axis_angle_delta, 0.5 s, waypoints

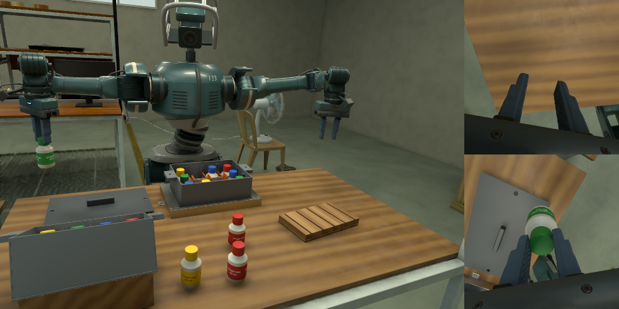R 231 -494 218, -1 -1 -100, -77 -64 1, 27. L 388 413 225, -1 0 -100, -35 -94 0, 33. Base. Camera 1243 -318 492, -87 37 -32, 37 93 6

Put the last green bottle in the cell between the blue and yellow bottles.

right position: 4.3 20.2 -0.5; rotation: 0.28 -0.96 0.03 0.5; gripper: 2.1
left position: 0.0 0.0 0.0
base: 0.0 0.0 0.0
